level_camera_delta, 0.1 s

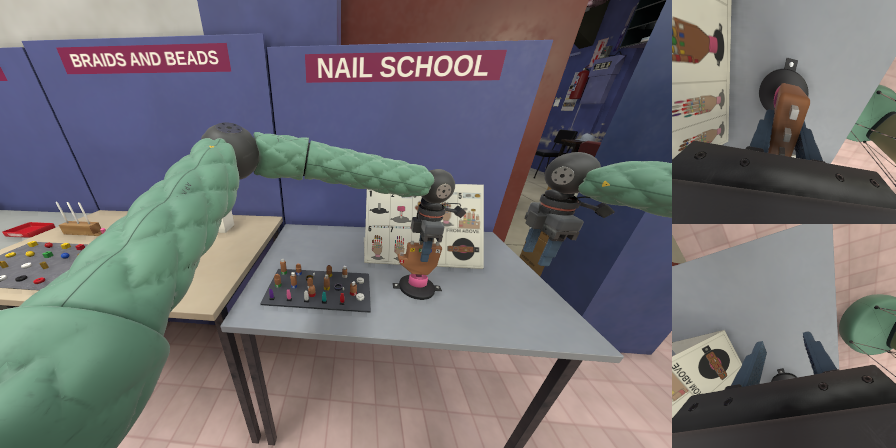R 512 339 519, 0 100 0, -11 0 -99, 53. L 257 394 603, -1 100 0, -9 0 -100, 28. Camera 520, 0 44 90, 100 0 0

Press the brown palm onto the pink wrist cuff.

R500500500500500500500 L500512500500500500472
